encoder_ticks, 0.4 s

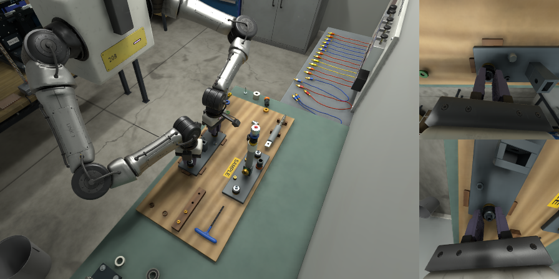R joints 41 30 -73 109 48 -94 -43, 392 -94 63, -1 0 -100, 91 41 -1, 25. L joints 68 29 -106 109 61 -72 76, 394 90 63, 0 1 -100, -20 -98 -1, 17. Torso joints 471. Base. Camera 754 -534 865, -33 54 -77, 86 51 -1
2513,2392,1219,3293,2593,984,1564,25,2818,2379,838,3284,2747,1224,2909,17,471,0,0,2048

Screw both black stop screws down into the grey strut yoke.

2511,2390,1218,3295,2592,984,1567,25,2811,2406,839,3308,2734,1225,2906,16,471,0,0,2047
